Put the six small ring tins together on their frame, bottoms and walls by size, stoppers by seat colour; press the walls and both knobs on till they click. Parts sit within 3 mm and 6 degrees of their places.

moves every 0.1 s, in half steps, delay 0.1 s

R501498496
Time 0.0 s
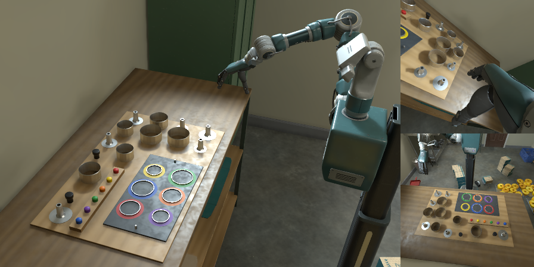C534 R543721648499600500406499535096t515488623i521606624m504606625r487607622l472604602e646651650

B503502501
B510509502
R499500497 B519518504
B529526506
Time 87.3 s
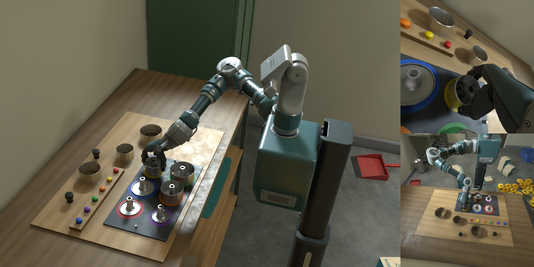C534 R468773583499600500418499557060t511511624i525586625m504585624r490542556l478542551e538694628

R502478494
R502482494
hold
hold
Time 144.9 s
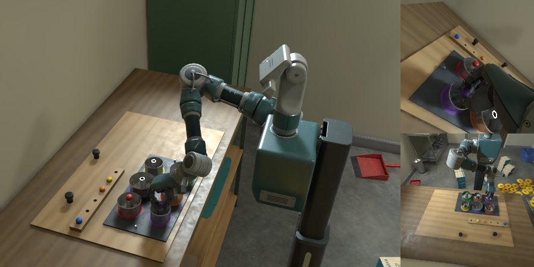C534 R478764521493600499404493525011t513533624i525559626m505558624r490543556l478542551e503684590

R503502499t501507498i499496499m500497499
R503500499t500499500i500501500m500501500
Rt500499500i500501500m500501500
Rt500498500i500501500m500502500
Rt500498500i500502500m500502500
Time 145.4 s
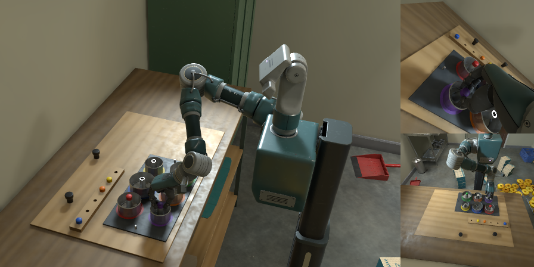C534 R478764521493600500403493525015t513531624i525561626m505559624r490543556l478542551e503684590

Rt500495500i499507499m500506500r500499501l500499501
Rt501490500i499512499m501511501r500499502l500500503
R501496496t501493500i499509499r500498506l500499504
R501478496t501496500r500499504l501497504
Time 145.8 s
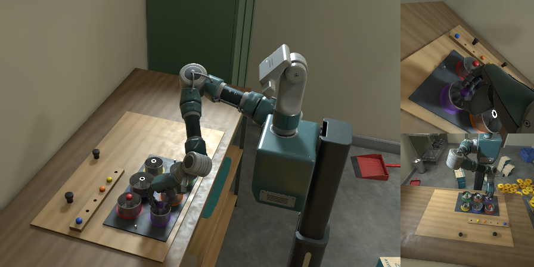C534 R478764521493600500403493525033t514522624i524572625m506570625r490542559l478541554e503684590

R497462497m501503500r500499507l501498505
R477458495r500499505
R449466490501500498500r500499503
R423480486r500500501l500500501
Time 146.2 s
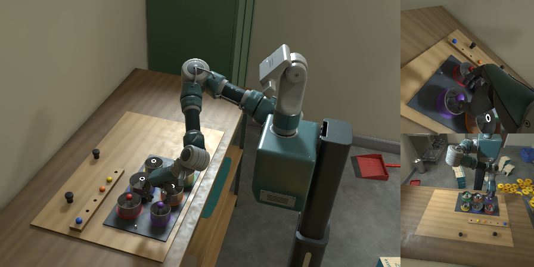C534 R474757521493600500403493525036t514521624i524572625m506572625r490540565l479539558e504680591

R407494483499500497500r500500501
R401500481499500497500
R401500481501500498500
R401500481501500498500
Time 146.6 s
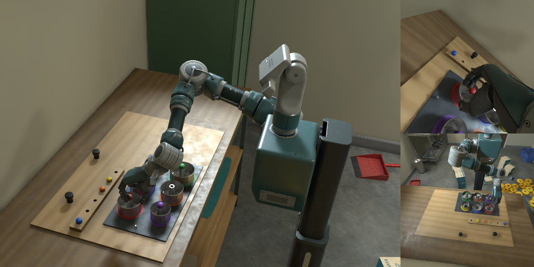C534 R454755517496600500403496525036t514521624i524572625m507572625r490540566l478539559e503680587

R400500483501500498500
R400502483
R403504482500500500500
R403510482501500498500
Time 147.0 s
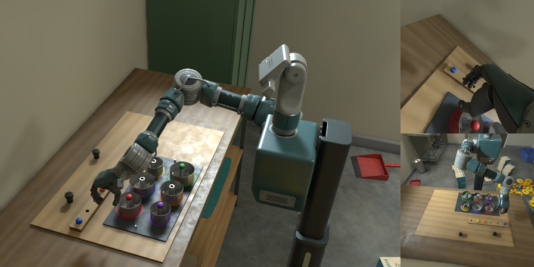C534 R432755514498600500403498525036t514521624i524572625m507573625r490540566l478539559e499683578

R407518483e480562439
R423532484e483582446
R444546491500500500500
R468546496e498568468
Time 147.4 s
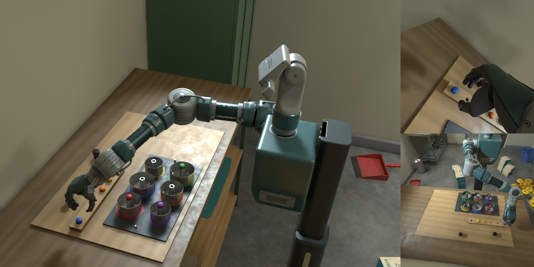C534 R414760511500600500403500525036t514521624i524572625m507573625r490540566l478539559e495695566

R487538496e503562484
R498524499e504538495
R501508498
hold
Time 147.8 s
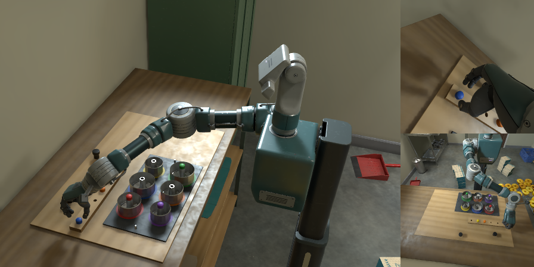C534 R410767511500600500403500525036t514521624i524572625m507573625r490540566l478539559e495706561

hold
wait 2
R504498501
hold
hold
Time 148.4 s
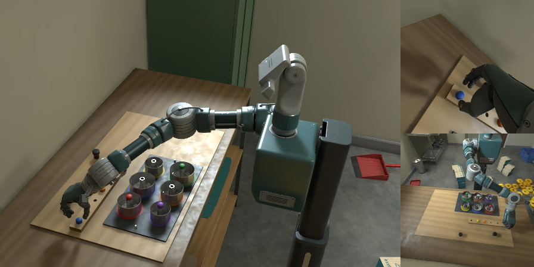C534 R410767510500600500403499525036t514521624i524572625m507573625r490540566l478539559e495706561

hold
R503512499t501504500i500496500m500495500e500518494
R503526499e506536495
R502528501t501504500m500495500
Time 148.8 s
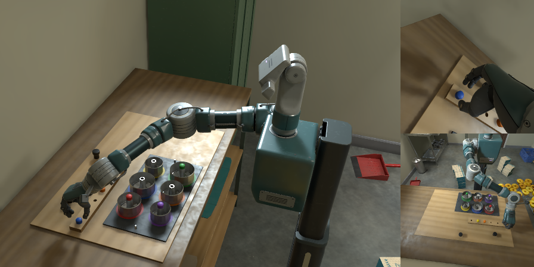C534 R410768510500600500403499525034t514522624i524572625m507572625r490540566l478539559e495707561

R502522501t500503500i500496500m500495500
R503512499t500503500m500495500
Ri500496500m500495500
Rt500503500i500496500m500495500
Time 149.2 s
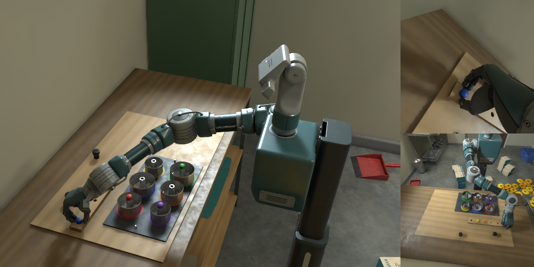C534 R410773511500600500403500525024t515527624i524566625m507565625r490540566l478539559e495711561

Rt500503500i500496500m500495500
Rt500503500i500496500m500495500
Rt500504500i500496500m500495500
Rt500499500i500496500m500501500
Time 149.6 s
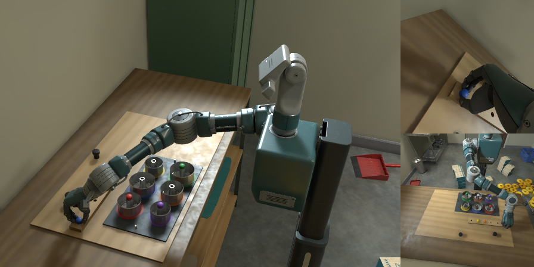C534 R410773511500600500403499525017t515529624i524562625m507559626r490540566l478539559e495711561

R503498499i500496500m500501499
R503482499t500503499i499500500m500498499
R504458501t501514497i499497499m499493498r500500499l501500499
R512432510t502521494i498492497m499489496r500500497l501500497
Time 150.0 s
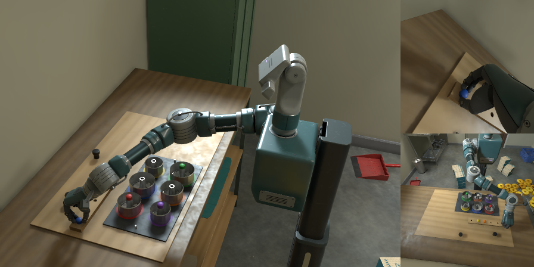C534 R410772510500600500403500525016t515528624i524559625m507559625r490540566l478539559e495711561

R525420521i498491496
R542428539t501519494i498490496m500489495r500500497
R558448554t501522492i498489495m499488494r500500497l501501498
R568466564t502525491i498488496m499487494l501501498
